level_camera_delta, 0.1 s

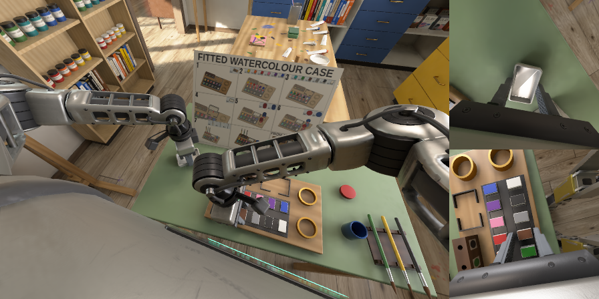R 47 470 112, 36 93 -11, -28 0 -96, 39. L -125 490 304, 0 100 0, -35 0 94, 49. Base. Head 20 56. Camera 509, 0 83 56, 100 0 0

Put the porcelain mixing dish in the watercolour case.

R503495499 L501493500500500500490 E499500
